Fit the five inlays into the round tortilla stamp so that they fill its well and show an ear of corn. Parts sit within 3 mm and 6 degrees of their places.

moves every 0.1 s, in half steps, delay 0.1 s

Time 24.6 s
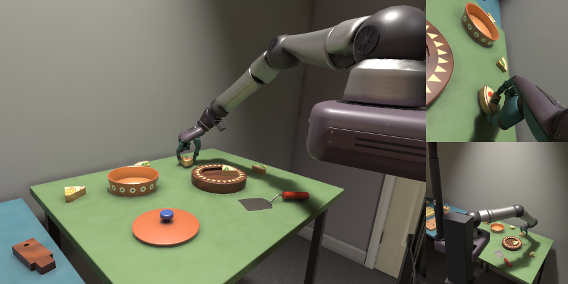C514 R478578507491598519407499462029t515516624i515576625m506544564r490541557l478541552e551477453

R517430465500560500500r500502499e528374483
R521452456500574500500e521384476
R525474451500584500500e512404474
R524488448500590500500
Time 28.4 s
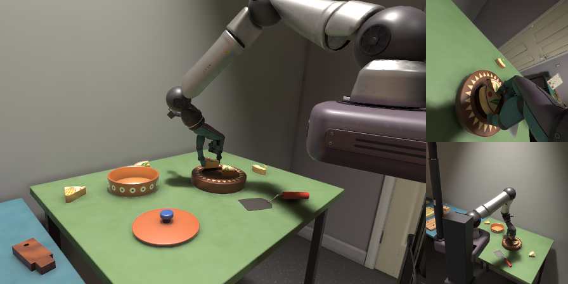C514 R502568463514598484580499560029t515516624i515576625m506545563r490543556l478542551e532452440

R504508495505504504500
R502510497
R502514497
R501516498
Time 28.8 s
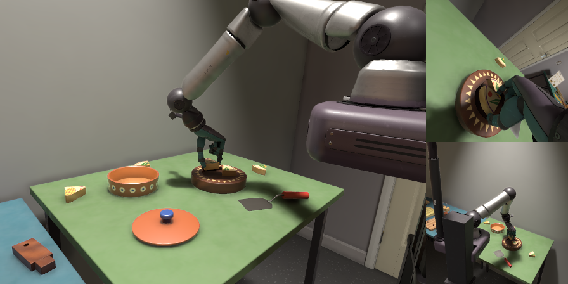C514 R502570462512598486581499558029t515516624i515576625m506545563r490543556l478542551e532452440

R501518498
R501518498
R501516498
R500514500
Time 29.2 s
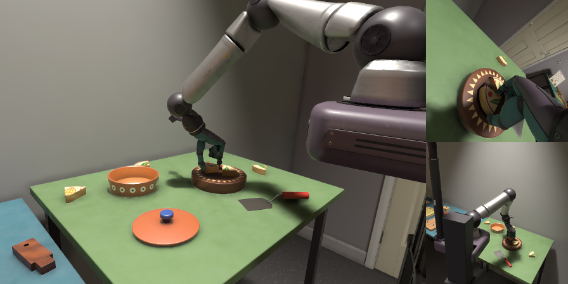C514 R502573462512598486581499558029t515516624i515576625m506545563r490543556l478542551e531455440

hold
R497506500
R497502500
R497502500
